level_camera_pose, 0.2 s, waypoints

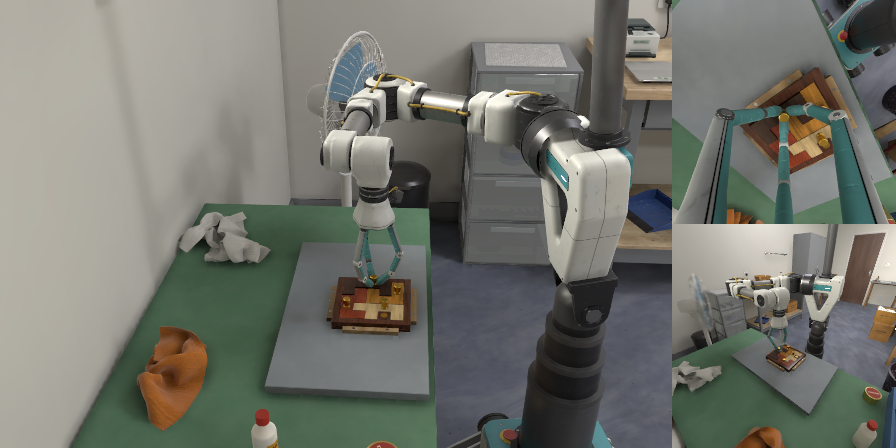R 59 855 1218, 0 100 0, 33 0 -94, 8, tips 0 -10 198, 8 5 198, -10 5 198. Base. Camera 1708, -1 51 86, 100 3 0
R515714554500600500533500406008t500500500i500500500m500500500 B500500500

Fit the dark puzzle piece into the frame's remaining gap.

R515715554500600500533500406000t500513495i481491492m519491492
